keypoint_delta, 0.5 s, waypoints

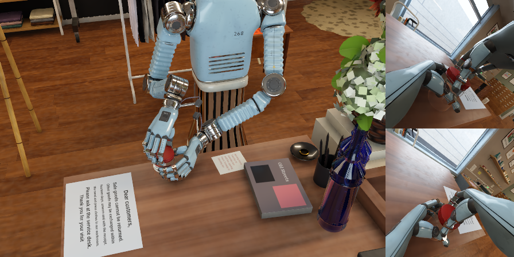R -113 892 1001, 0 100 1, -37 1 -93, 73, tips 16 46 128, 25 135 128, 6 136 127, -12 130 122, -28 132 106. L -122 934 1000, -98 19 -1, -1 0 100, 81, tips 16 -38 128, 25 -134 128, 7 -136 127, -11 -136 122, -28 -134 106. Camera 988, -1 62 79, 100 2 0

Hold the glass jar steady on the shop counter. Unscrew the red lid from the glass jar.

R497504500448500490548500510t498514500i499487500m501491500r500496500l500500500 L501502499500498488498499517t500486501i499511501m500507500r500505500
